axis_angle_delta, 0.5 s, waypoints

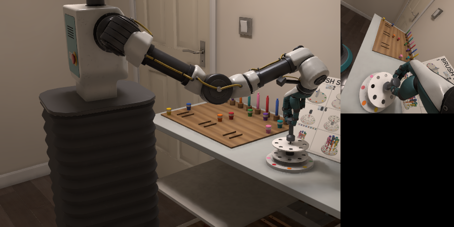R 573 -322 167, 0 1 -100, 27 96 1, 22, tips 15 27 124, 24 63 126, 6 64 125, -10 43 56, -22 42 51. Base. Camera -415 -1450 691, 40 86 -32, 90 -43 -3

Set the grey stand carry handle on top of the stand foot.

position: 0.0 0.0 -1.0; gripper: 0.7; thumb: 0.2 2.2 -0.7; index: -0.2 -1.4 -0.5; middle: 0.0 -0.9 -0.4; ring: 0.0 0.0 0.0; little: 0.0 0.0 0.0
base: 0.0 0.0 0.0
